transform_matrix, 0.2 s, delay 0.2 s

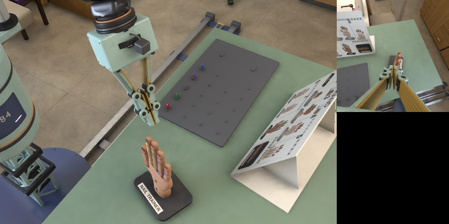R 610 137 285, 34 -12 -93, -36 -93 -1, 1. Base. Camera 972 -275 968, -37 51 -78, 84 55 -5
matrix: 0.868 -0.361 0.341 0.610 -0.341 -0.932 -0.120 0.137 0.361 -0.012 -0.933 0.285; gripper: 0.001
base: 0.000 0.000 0.000

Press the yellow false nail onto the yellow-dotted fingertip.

matrix: 0.863 -0.368 0.346 0.621 -0.340 -0.930 -0.139 0.106 0.373 0.002 -0.928 0.286; gripper: 0.000
